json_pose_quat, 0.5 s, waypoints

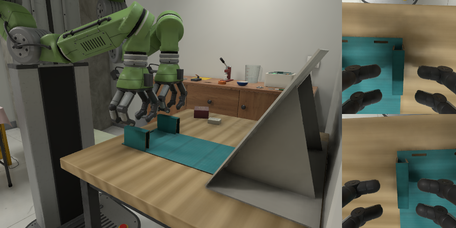R 440 -18 72, 0 -5 -100, -11 99 -5, 45, tips 18 -30 130, 18 30 131, -18 30 131, -18 -30 130. L 420 135 73, 0 -2 -100, -12 99 -2, 44, tips 18 30 130, 18 -30 131, -18 -30 131, -18 29 131. Base. Camera 891 -385 262, -64 72 -27, 75 66 1
{"right": {"position": [0.440, -0.018, 0.072], "rotation": [0.000, 0.053, -0.998, 0.025], "gripper": 0.045, "thumb": [0.018, -0.030, 0.130], "index": [0.018, 0.030, 0.131], "middle": [-0.018, 0.030, 0.131], "ring": [-0.018, -0.030, 0.130]}, "left": {"position": [0.420, 0.135, 0.073], "rotation": [0.001, -0.059, 0.998, -0.008], "gripper": 0.044, "thumb": [0.018, 0.030, 0.130], "index": [0.018, -0.030, 0.131], "middle": [-0.018, -0.030, 0.131], "ring": [-0.018, 0.029, 0.131]}, "base": [0.000, 0.000, 0.000]}

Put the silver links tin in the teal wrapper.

{"right": {"position": [0.438, -0.019, 0.072], "rotation": [-0.001, 0.052, -0.998, 0.023], "gripper": 0.044, "middle": [-0.018, 0.029, 0.131], "ring": [-0.018, -0.031, 0.130]}, "left": {"position": [0.419, 0.137, 0.073], "thumb": [0.018, 0.029, 0.130], "index": [0.018, -0.030, 0.130], "middle": [-0.018, -0.030, 0.130], "ring": [-0.018, 0.030, 0.130]}, "base": [0.001, -0.001, 0.000]}
